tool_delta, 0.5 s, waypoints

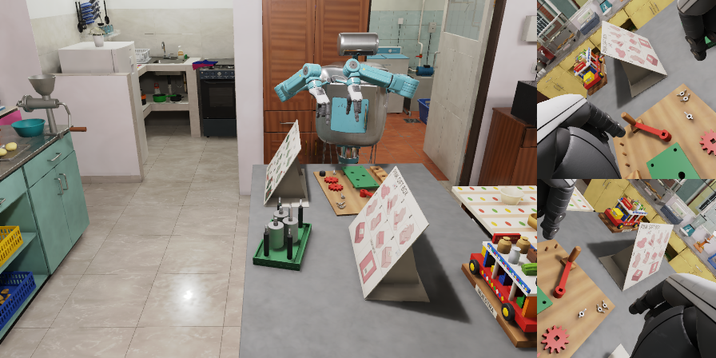R 240 539 1863, 2 100 0, 27 -1 -96, 71, tips 15 -12 123, 16 104 124, 6 44 74. L 383 536 1902, -3 100 0, -23 -1 97, 70, tips 15 13 123, 16 -101 125, 6 -44 74. Base. Camera 854, 0 41 91, 100 1 0

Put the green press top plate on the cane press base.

R501500499501498502501t500500500i500501499m500500500 L500500500501497499501t500500500i500496498m500500500 B496610450
